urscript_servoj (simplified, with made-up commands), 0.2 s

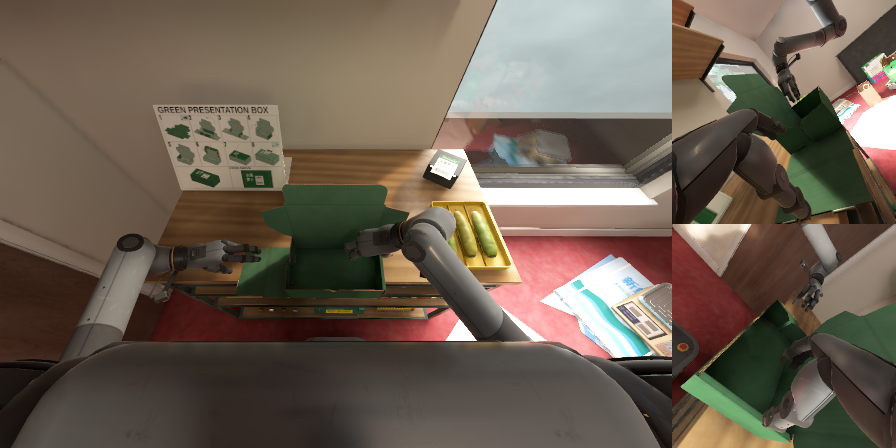R joints -9 31 -28 135 45 -75 -51, 379 -90 912, 22 0 -98, 3 100 1, 73, tips 17 2 123, 28 91 125, 6 91 124, -13 40 67. L joints -21 36 10 106 107 -79 -89, 367 274 876, 17 -51 -85, -20 82 -53, 96, tips 16 13 122, 29 -106 123, 6 -107 125, -13 -40 67. Torso joints 750. Base. Head 0 58. Camera 118 0 1490, 53 0 -85, 0 -100 0
right: servoj([-0.1581, 0.5495, -0.4811, 2.3492, 0.7786, -1.3110, -0.8940])
right: rq_move(62)
right: set_thumb([0.017, 0.002, 0.123])
right: set_index([0.028, 0.091, 0.125])
right: set_middle([0.006, 0.091, 0.124])
right: set_ring([-0.013, 0.040, 0.067])
left: servoj([-0.3613, 0.6220, 0.1818, 1.8528, 1.8662, -1.3831, -1.5518])
left: rq_move(0)
left: set_thumb([0.016, 0.013, 0.122])
left: set_index([0.029, -0.106, 0.123])
left: set_middle([0.006, -0.107, 0.125])
left: set_ring([-0.013, -0.040, 0.067])
set_torso([0.750])
set_base([0.000, 0.000, 0.0000])
set_head([-0.0005, 1.0137])

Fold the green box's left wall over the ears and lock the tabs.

right: servoj([-0.1129, 0.4789, -0.5640, 2.2717, 0.6901, -1.2846, -0.8079])
right: set_middle([0.006, 0.090, 0.124])
right: set_ring([-0.013, 0.041, 0.067])
left: servoj([-0.3621, 0.6223, 0.1819, 1.8541, 1.8662, -1.3826, -1.5512])
left: set_thumb([0.017, 0.013, 0.122])
left: set_ring([-0.013, -0.040, 0.066])
set_base([0.000, 0.000, 0.0001])
set_head([0.0018, 1.0134])
